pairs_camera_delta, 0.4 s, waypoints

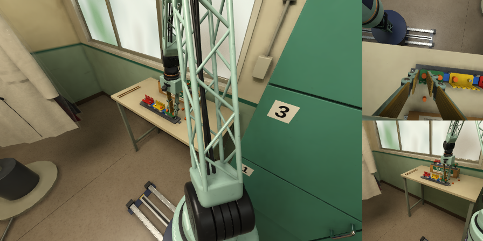R -52 -67 921, 0 73 68, -77 -43 47, 29. Base. Camera 665, 0 -74 -68

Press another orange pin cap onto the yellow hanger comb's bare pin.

position x=+49 y=+10 z=-24 rotation rx=-0.1 ry=+8.0 rz=+7.4 grip=+7 | base forward=+0 left=+0 turn_left=+0.0
